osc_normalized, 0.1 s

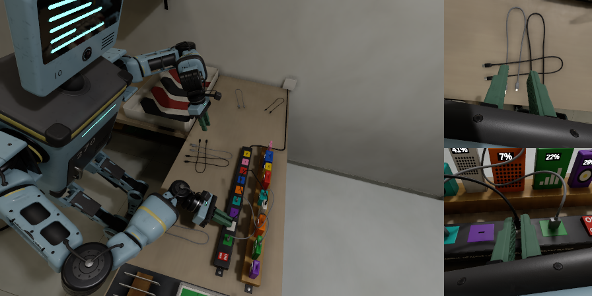R 654 -107 51, 93 -8 -37, 0 -98 21, 9. L 464 229 170, 31 -2 -95, -9 -100 -1, 26. Base. Camera 639 -422 767, -10 67 -73, 97 24 9

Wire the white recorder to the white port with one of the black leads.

[0.010, -0.002, -0.012, 0.000, 0.000, 0.000, 1.00, 0.000, 0.000, 0.000, 0.000, 0.000, 0.000, 0.52, 0.000, 0.000, 0.000]
